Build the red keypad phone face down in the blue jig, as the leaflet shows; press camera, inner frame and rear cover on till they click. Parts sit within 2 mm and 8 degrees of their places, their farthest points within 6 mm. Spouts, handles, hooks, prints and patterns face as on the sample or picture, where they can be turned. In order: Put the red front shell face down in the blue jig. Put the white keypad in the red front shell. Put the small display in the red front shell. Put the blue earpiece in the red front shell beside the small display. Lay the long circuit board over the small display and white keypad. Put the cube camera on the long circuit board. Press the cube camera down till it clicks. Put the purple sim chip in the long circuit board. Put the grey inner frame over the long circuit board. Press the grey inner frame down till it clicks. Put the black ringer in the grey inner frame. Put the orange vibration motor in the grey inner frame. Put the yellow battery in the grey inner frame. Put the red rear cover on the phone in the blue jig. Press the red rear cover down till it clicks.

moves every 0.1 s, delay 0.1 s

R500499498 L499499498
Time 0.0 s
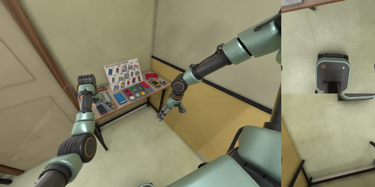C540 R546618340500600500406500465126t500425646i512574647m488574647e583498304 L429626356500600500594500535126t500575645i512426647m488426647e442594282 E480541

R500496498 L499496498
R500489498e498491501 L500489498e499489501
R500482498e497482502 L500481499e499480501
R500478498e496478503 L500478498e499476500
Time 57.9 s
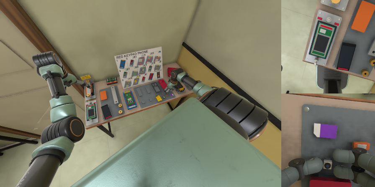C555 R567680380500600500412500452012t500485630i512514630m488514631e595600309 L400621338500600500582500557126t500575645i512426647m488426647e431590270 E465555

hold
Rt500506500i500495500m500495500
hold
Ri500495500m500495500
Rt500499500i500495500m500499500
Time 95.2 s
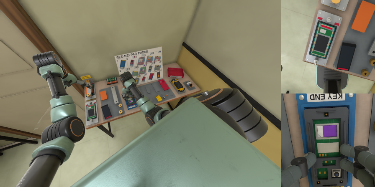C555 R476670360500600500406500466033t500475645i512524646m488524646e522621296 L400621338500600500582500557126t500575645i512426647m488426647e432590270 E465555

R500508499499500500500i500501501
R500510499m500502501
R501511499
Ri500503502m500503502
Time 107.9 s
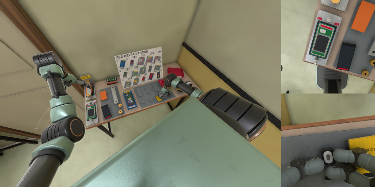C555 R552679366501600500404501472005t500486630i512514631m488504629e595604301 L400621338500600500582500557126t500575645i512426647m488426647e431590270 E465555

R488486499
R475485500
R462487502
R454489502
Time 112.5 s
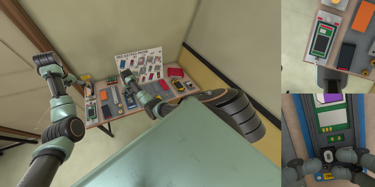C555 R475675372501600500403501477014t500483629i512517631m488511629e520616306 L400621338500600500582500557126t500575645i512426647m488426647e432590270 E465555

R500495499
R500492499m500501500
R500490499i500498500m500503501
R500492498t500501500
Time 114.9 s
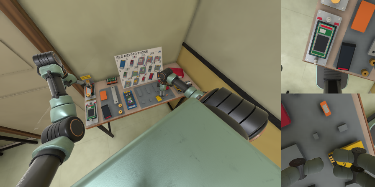C555 R547672371500600500505500400011t500486630i512514631m488513631e589607305 L400621338500600500582500557126t500575645i512426647m488426647e431590270 E465555

R533502498500485500500
R520504498500492500500
R510504499500496500500
hold
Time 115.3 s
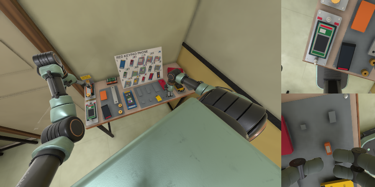C555 R559674371500600500524500403011t500486630i512514631m488513631e600596306 L400621338500600500582500557126t500575645i512426647m488426647e431590270 E465555

hold
R500498498
hold
R500502498
R500508498
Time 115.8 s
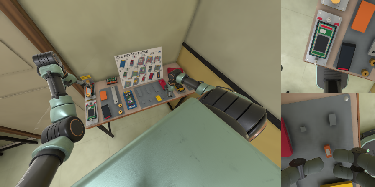C555 R559674371500600500525500403011t500486630i512514631m488513631e601596306 L400621338500600500582500557126t500575645i512426647m488426647e431590270 E465555

R500510498
R500510498
R499507499
R499504499
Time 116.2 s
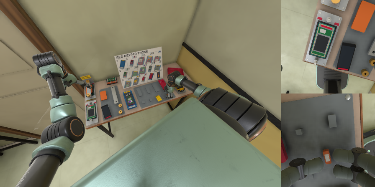C555 R560679371500600500525500403011t500486630i512514631m488513631e599599304 L400621338500600500582500557126t500575645i512426647m488426647e431590270 E465555

hold
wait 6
Rt500505500i500494500m500495500
hold
Rt500505500m500495500
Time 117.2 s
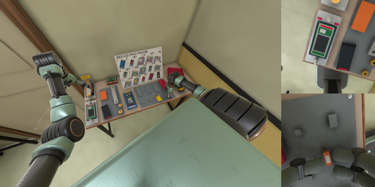C555 R559680371500600500525500403009t500487630i512513631m488512631e598600304 L400621338500600500582500557126t500575645i512426647m488426647e431590270 E465555

Rt500504500i500494500m500494500
Rt500500499i500498499m500499499
R500499498t500501497i500497497m500499498
Ri500497497
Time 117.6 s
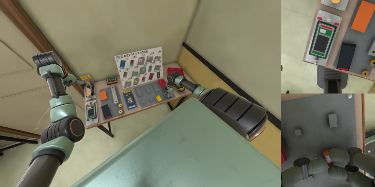C555 R559679371500600500525500403001t500490631i512509632m488506631e598600304 L400621338500600500582500557126t500575645i512426647m488426647e431590270 E465555

Rt500504498i500496498m500498499
Rm500499500
hold
hold
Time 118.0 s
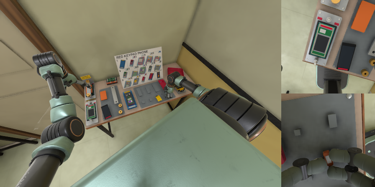C555 R559680371500600500525500403001t500490629i512509631m488506629e598600304 L400621338500600500582500557126t500575645i512426647m488426647e431590270 E465555

R500493499
R497488498
R485485498
R471485497
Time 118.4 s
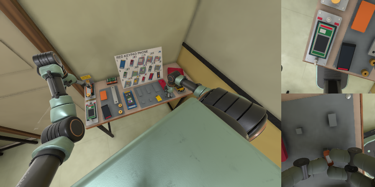C555 R559677371500600500525500403000t500490630i512510632m488506629e599599304 L400621338500600500582500557126t500575645i512426647m488426647e431590270 E465555

R457487496500501500500
R449490495
R443492494500501500500
R443493494500501500500
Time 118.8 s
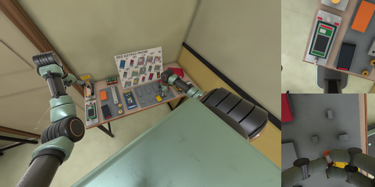C555 R543673370500600500524500403000t500490630i512510632m488506629e588608304 L400621338500600500582500557126t500575645i512426647m488426647e431590270 E465555

R445494495500502500500
R445496495
R443497494500501500500
R444497494501501499500
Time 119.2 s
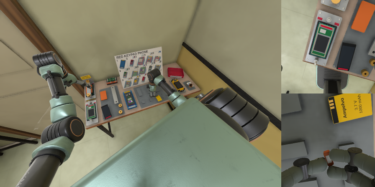C555 R519671368500600500522500402000t500490630i512510632m488506629e565620303 L400621338500600500582500557126t500575645i512426647m488426647e431590270 E465555

R445497495501502500500
R443498494
R445500494500501500500
R446501495
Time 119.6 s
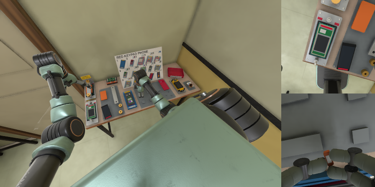C555 R496670366500600500520500402000t500490630i512510632m488506629e540623300 L400621338500600500582500557126t500575645i512426647m488426647e431590270 E465555

R454501496500501500500
R463502496
R477504497t500502499i500494497
R488505498
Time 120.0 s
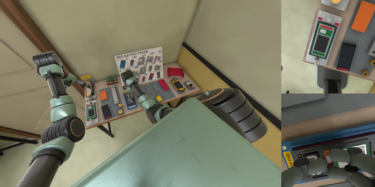C555 R476671364500600499519499402000t500490630i512510632m488506629e522620300 L400621338500600500582500557126t500575645i512426647m488426647e432590270 E465555

R497504499
hold
hold
hold
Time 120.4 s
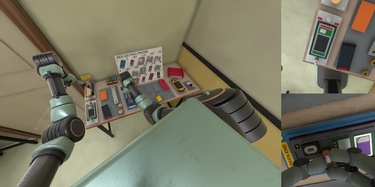C555 R473673364500600500519500402001t500490630i512509632m488506629e520619300 L400621338500600500582500557126t500575645i512426647m488426647e432590270 E465555

hold
hold
hold
R501499499
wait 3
R500501499500504500500
R500502499501508500500
R500503499501506500500
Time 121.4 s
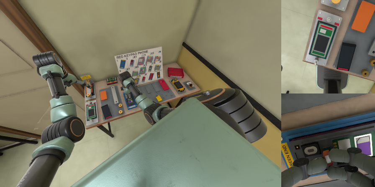C555 R473673364500600500516500401001t500490630i512509632m488506629e520619300 L400621338500600500582500557126t500575645i512426647m488426647e432590270 E465555

R500503498
R501502498
R501501499
hold
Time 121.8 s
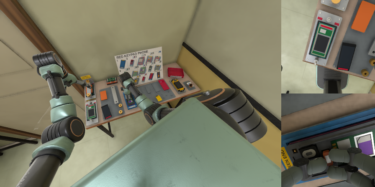C555 R473675364500600500511500401001t500490630i512509632m488506629e520619299 L400621338500600500582500557126t500575645i512426647m488426647e432590270 E465555

hold
R500499499
hold
Rt500502499i500496498
Rt500501499i500499499
Rt500499500i500501500m500501500
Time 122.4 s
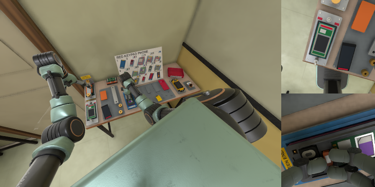C555 R473675364500600500511500401001t500489630i512509632m488506629e520619299 L400621338500600500582500557126t500575645i512426647m488426647e432590270 E465555

Rt500498500i500502500m500503500
Rt500497500i500503500
hold
hold
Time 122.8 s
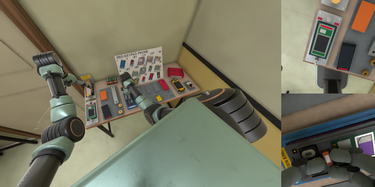C555 R473675364500600500511500401005t500487630i512511631m488508629e520619299 L400621338500600500582500557126t500575645i512426647m488426647e432590270 E465555

R500496499
R500493499
R500491499t500501500m500502500
R501490499m500502501
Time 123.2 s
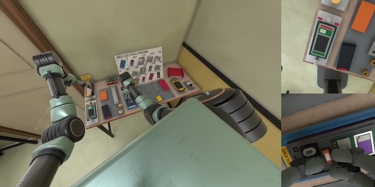C555 R473674364500600500511500401007t500486630i512512632m488509629e520619299 L400621338500600500582500557126t500575645i512426647m488426647e432590270 E465555

R501493499i500500499m500502501
Ri500499499
hold
hold
R502500496496500499500
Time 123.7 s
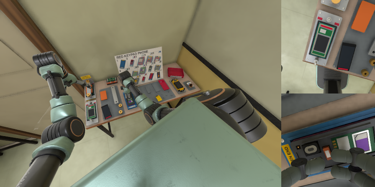C555 R473672364500600500511500401006t500487630i512511631m488510630e520619300 L400621338500600500582500557126t500575645i512426647m488426647e432590270 E465555

R504502492492500499500
R504503492491500499500
R504503494493500499500
R503503496
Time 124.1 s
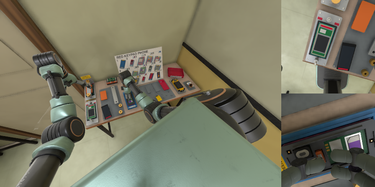C555 R474673362501600490511490401006t500487630i512511631m488511630e520618302 L400621338500600500582500557126t500575645i512426647m488426647e432590270 E465555

R501505497499500500500
R500505498
R500504499
hold
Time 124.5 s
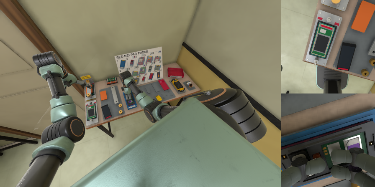C555 R474675361502599488511488401006t500488629i512511631m488511630e520618303 L400621338500600500582500557126t500575645i512426647m488426647e432590270 E465555

Rt500499501
R500497498
R500493498501500500500t500498502
R500489498506500501500
R501487497511500502500
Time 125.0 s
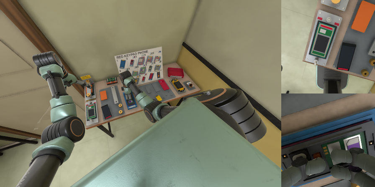C555 R474674361502599489511489401006t500488629i512511631m488511630e520618303 L400621338500600500582500557126t500575645i512426647m488426647e432590270 E465555

R501490497509500501500
Rt500500499
R500499499501500500500
R500500500
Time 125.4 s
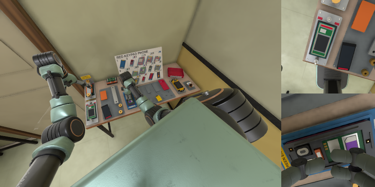C555 R474671361500600500511500401007t500487630i512511631m488511630e521620297 L400621338500600500582500557126t500575645i512426647m488426647e431590270 E465555

hold
R502499499500501500500t500496500i500504500m500505500
R510498499500504500500t500487500i500513500m500513500
R520499499500508500500t500484500i500516500m500516500
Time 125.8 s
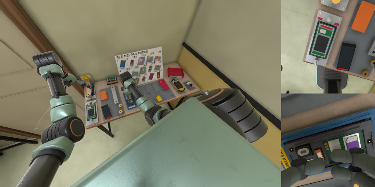C555 R475671361500600500511500401008t500487629i512512631m488511630e521621296 L400621338500600500582500557126t500575645i512426647m488426647e432590270 E465555

R533499500500515500500
R543500500500521500500t500494500
R549499501500526500500
R550499500499529500500
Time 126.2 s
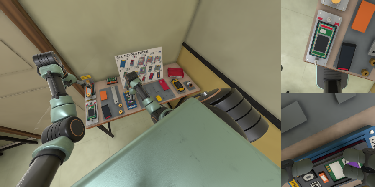C555 R487671362500600500490500400038t500471629i512527631m488526630e532624296 L400621338500600500582500557126t500575645i512426647m488426647e432590270 E465555

R552499500499532500500
R551500500499533500500
R551500501500533500500
R551500501500532500500
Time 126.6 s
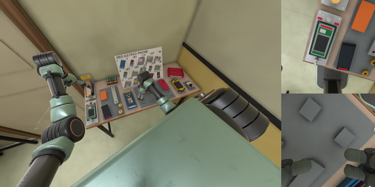C555 R508671362500600499448499414040t500471629i512528631m488527630e554624298 L400621338500600500582500557126t500575645i512426647m488426647e431590270 E465555

R551501500500531501500
R549502500499529501500
R543502500499523500500
R535502500500517500500
